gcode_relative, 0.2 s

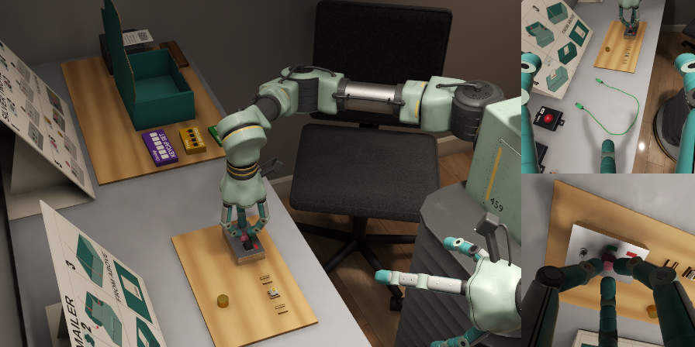R 515 -290 68, -1 0 -100, 20 98 0, 14, tips 0 -15 147, 13 8 147, -13 8 147. L 439 185 343, 33 -76 -56, -82 -53 24, 142, tips 0 82 147, 71 -41 147, -71 -41 147. Base. Camera 887 660 1040, -31 -71 -63, -92 39 0

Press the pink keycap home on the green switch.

T1 G91 G1 X0.2 Y-0.7 Z-2.2 A0.0 B0.0 C0.0 S3.6
T1 M100 (thumb) 0.0 3.2 0.0
T1 M100 (index) -3.2 -1.8 0.1
T1 M100 (middle) 3.2 -1.8 0.1
